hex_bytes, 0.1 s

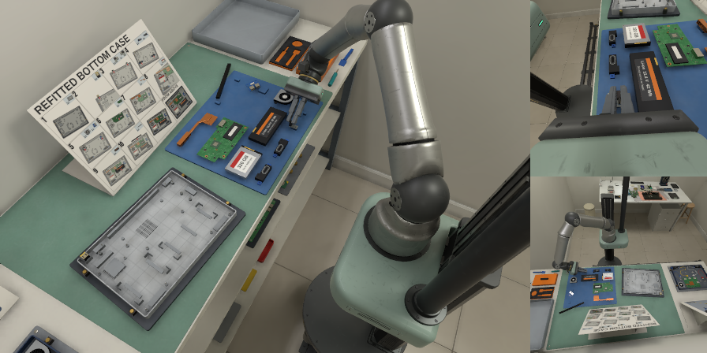R 91 851 822, -38 58 -72, -88 0 47, 7. Base. Camera 891, 1 82 58, 100 -1 0

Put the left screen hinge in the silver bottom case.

8C485285A800800800FFF800800800
